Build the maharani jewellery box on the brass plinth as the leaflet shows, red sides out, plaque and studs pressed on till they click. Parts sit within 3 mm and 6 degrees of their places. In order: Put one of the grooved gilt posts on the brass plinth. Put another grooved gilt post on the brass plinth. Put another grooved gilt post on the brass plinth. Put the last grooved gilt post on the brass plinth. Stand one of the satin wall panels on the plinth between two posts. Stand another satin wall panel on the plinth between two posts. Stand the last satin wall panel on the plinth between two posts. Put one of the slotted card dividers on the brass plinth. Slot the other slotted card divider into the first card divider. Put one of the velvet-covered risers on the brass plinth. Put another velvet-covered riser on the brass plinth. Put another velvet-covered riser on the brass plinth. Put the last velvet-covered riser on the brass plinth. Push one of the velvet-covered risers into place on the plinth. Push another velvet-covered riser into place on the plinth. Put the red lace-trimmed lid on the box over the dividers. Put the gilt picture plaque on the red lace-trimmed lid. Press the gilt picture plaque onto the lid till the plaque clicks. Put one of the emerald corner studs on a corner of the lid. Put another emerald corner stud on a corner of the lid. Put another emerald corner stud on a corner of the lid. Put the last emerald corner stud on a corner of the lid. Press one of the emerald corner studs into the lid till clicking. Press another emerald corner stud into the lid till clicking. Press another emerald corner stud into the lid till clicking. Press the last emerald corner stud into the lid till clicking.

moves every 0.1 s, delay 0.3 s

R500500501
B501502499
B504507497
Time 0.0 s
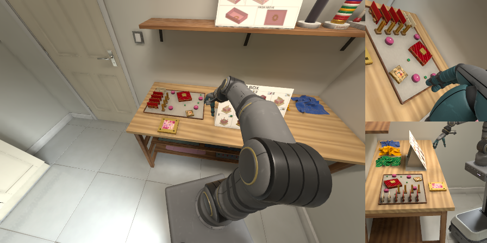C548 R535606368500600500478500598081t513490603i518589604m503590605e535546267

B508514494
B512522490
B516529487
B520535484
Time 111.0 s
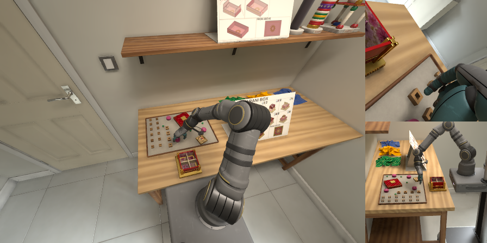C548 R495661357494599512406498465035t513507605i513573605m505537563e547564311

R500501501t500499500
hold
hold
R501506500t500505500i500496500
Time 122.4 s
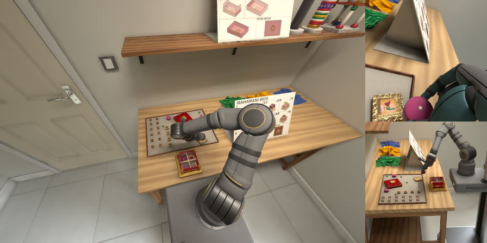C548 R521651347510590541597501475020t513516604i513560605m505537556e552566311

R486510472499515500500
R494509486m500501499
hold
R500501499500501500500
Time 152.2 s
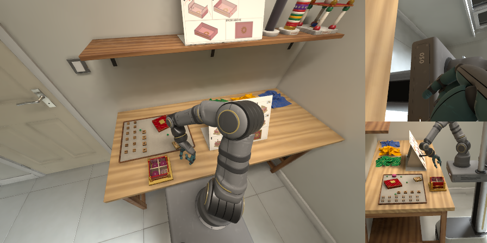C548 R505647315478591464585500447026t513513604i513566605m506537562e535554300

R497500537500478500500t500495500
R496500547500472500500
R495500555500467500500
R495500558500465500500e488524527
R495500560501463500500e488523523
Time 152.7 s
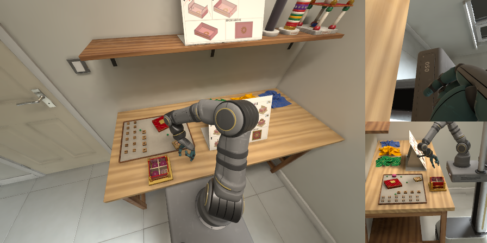C548 R504647324485591461593500464034t513507604i513571605m506537562e533559308

R495500560501463500500e488521519
R494500559501463500500e487518515
R494501559501463500500e488516512
R495505559501463500500e490515511
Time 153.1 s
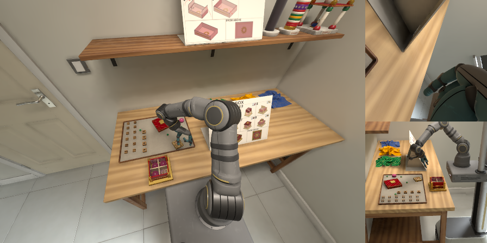C548 R503647342500590457600500501034t513507604i513572605m506537562e530566315

R496509558501463500500e493516510
R496515558501463500500e495517511
R495521558501462500500
R495525558501462500500
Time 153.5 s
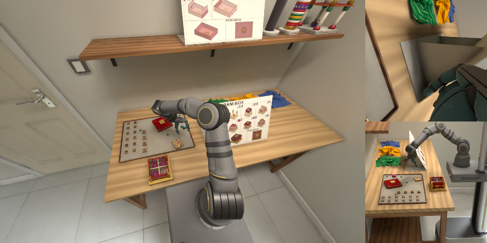C548 R502647364519590462589500546034t513507604i513572605m506537562e525572320

R496529558500462501500
R497529556500464501500
R497528551501467501500
R497523540501474501500
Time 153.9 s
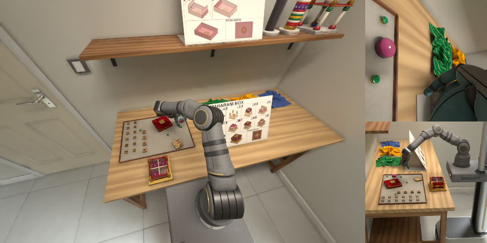C548 R501656388536590477554500584034t513507604i513572605m506537562e523582326

R499518528501481501500e505516507
R500510515e505510504
R500504506501495500500
hold
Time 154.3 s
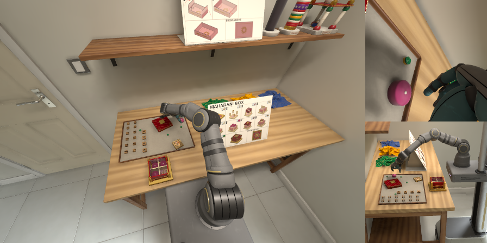C548 R500664404542590490522501598034t513507604i513572605m506537562e523588329

R500500500
hold
Rt500504500i500497500
R499501500500501501500t500506500i500495500
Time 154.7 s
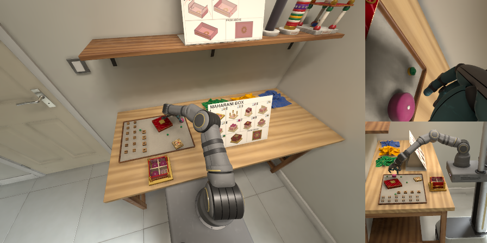C548 R499667408542590495512500599034t513507604i513572605m506537562e524590330

R497504499t500506500i500495500
R497508499t500505500i500495500
R499511499t500504500i500495500
R501510500t500504500i500495500
R501508500t500504500i500495500
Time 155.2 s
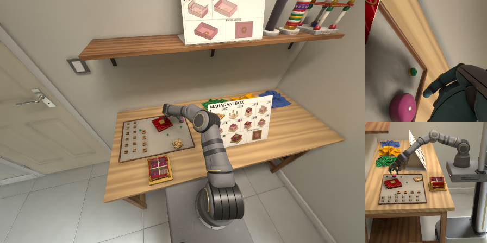C548 R499668408542591494513500599027t513512604i513567605m506537562e524591330

Rt500504500i500495500
R500502500t500501500i500498500
Rt500505499i501494499m500500498
R500499499t500508498i501492498m500500497
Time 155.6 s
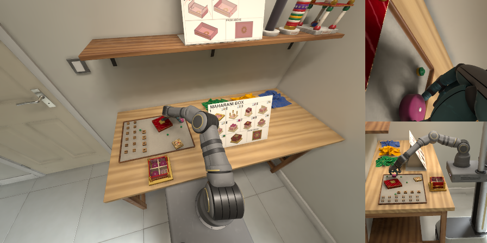C548 R499671408542591494513500599021t513516604i513562605m506537562e523593330

R500491497
R498481491501501500500t501509499i501491499m500500497
R495475475501503500500m500500497
R491474458500505500500e506466487
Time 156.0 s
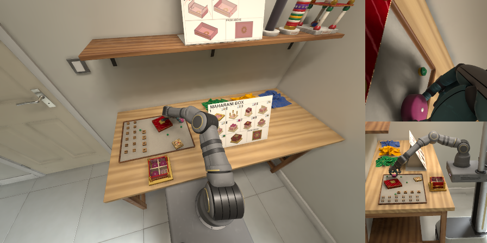C548 R498672408542591494513500599020t513516604i513561605m506537561e523593330

R488475445499507500500i501491498m500500497e505464484
R486475440499508500500e502465481
R485476437500508500500e499467479
R485478436500508500500m500500498
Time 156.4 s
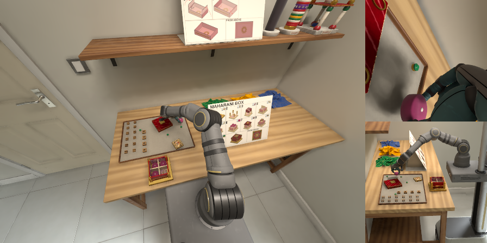C548 R497664400541591494516499599020t513517604i513561606m506537557e525584327

R486482435499509500500
R486486435499509499500
R485491434499509499500m500501499e491485484
R484495434499509499500e490489487
